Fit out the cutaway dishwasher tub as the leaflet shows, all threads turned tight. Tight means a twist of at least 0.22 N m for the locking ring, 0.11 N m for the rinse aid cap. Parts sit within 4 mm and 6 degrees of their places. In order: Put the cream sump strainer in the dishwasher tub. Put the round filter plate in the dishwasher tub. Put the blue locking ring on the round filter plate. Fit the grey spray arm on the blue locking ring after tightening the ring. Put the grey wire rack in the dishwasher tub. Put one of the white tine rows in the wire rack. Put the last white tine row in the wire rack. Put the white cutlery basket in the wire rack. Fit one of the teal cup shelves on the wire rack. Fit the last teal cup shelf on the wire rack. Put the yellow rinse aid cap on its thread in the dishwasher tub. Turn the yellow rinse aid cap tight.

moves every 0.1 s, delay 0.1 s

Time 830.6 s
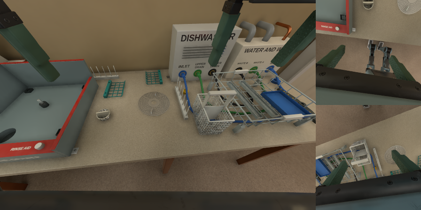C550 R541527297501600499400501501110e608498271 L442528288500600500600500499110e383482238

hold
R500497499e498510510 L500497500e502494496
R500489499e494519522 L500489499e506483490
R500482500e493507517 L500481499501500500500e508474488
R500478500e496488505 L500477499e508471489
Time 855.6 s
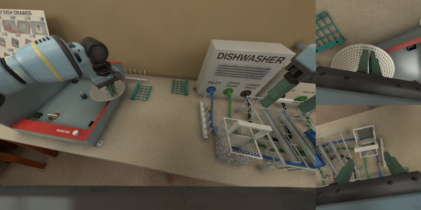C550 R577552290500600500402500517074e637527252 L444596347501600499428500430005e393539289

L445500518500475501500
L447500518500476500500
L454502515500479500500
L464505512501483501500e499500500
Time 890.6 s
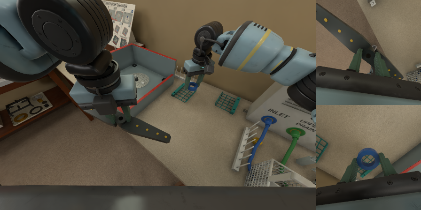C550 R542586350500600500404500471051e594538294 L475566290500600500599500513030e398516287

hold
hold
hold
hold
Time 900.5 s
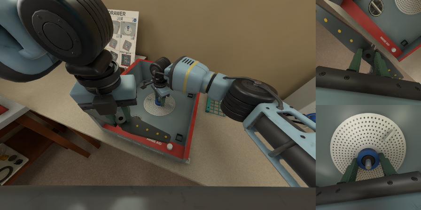C550 R503616352500600501460500592051e560554300 L475565290500600500599500513030e398516287

R499503500500557501500
R499503500500558501500
R499503501500558501500
R499503501500557501500
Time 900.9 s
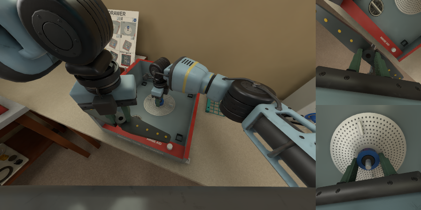C550 R503616351501600500544499590051e559555300 L475565290500600500599500513030e398516287

R499503501500558501500
R500503501500558501500
R500503501500558501500
R500502501500558501500
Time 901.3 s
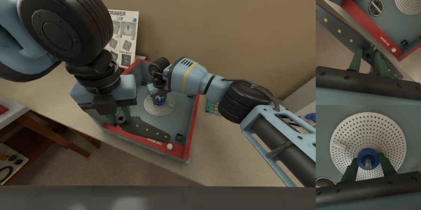C550 R503616351502600500597498524051e559556299 L475565290500600500599500513030e398516287

R500502501501558501500
R500502502501558501500
R500502502500558501500
R501502501500557501500
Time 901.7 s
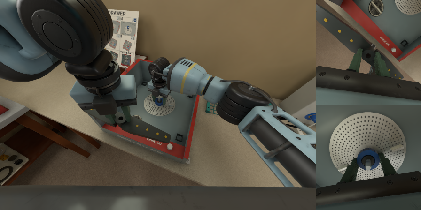C550 R503616351502600499581498441051e558557299 L475565290500600500599500513030e398516287

R501502501501558501500
R501502501501558501500
R501502501500558501500
R501502501500554501500
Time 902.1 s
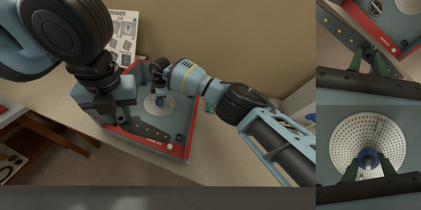C550 R503616351501600498508498400051e558558299 L475565290500600500599500513030e398516287

R501502501500534500500
R501501500500512500500
hold
hold
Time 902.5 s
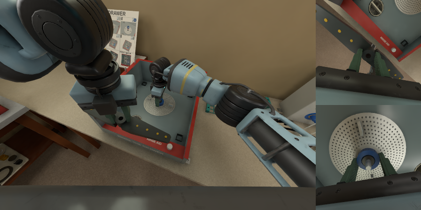C550 R503616351500600498467498406051e558559299 L475565290500600500599500513030e398516287

R501502500500500500512
hold
R501501500
hold
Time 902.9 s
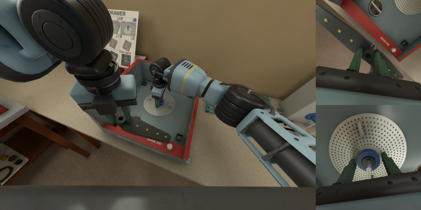C550 R503617351500600498467498406063e558560298 L475565290500600500599500513030e398516287

R500499500501496500500
R499499500501477500500
R500500500500456500500
R500500500500446500500
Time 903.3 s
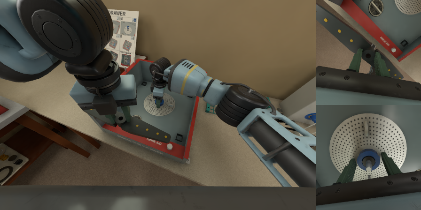C550 R503616351500600499482499402063e558559299 L475565290500600500599500513030e398516287

R500500500501444500500
R500499500501444500500
R500499500501445500500
R500499500501445500500
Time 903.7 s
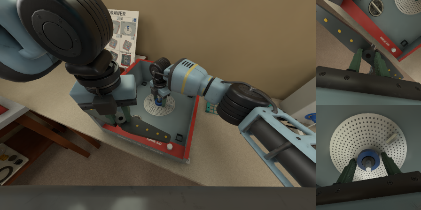C550 R503616351500600499561499421063e559558299 L475565290500600500599500513030e398516287

R500500500500445500500
R500500500500444500500
R500500500501444500500
R500500500501445500500
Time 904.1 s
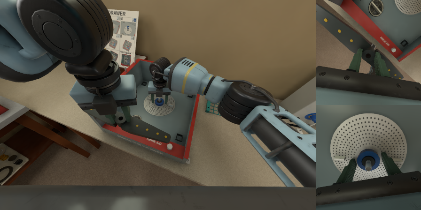C550 R503616351500600500600500492063e559557299 L475565290500600500599500513030e398516287

R500499500500445500500
R500499500500444500500
R500500500501444500500
R500500500501444500500
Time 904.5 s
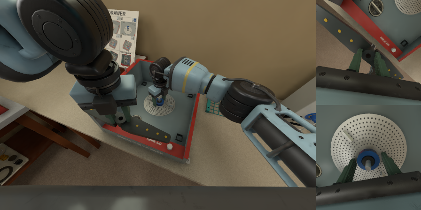C550 R503616351500600500564500577063e559555299 L475565290500600500599500513030e398516287

R500500500500445499500
R500500500500445499500
R500500500500444500500
R501500500500444500500
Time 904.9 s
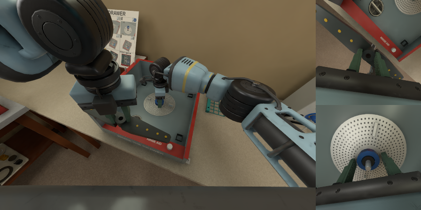C550 R503616351500600500485500599063e559554299 L475565290500600500599500513030e398516287

R501500500501445500500
R500500500501445500500
R500500500500444500500
R499500500500444499500
